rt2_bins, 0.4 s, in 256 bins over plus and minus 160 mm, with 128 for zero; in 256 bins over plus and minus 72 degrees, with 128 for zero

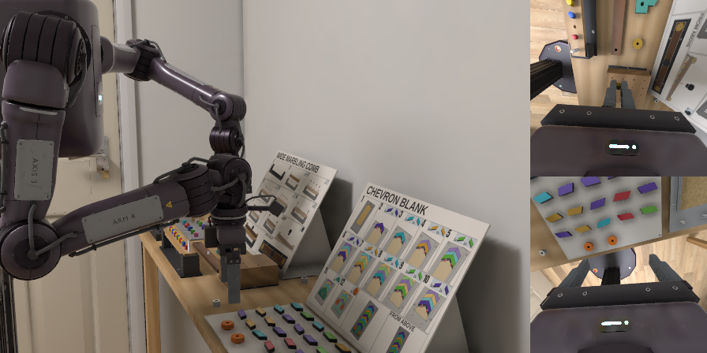R 360 -104 124, 0 0 -100, 0 -100 0, 110. L 408 330 137, 1 -1 -100, 99 17 1, 8. Base. Camera 229 -1284 531, 16 97 -17, 99 -17 -1

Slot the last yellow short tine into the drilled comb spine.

0 128 128 128 128 128 128 0 72 165 131 128 128 128 255 128 128 128
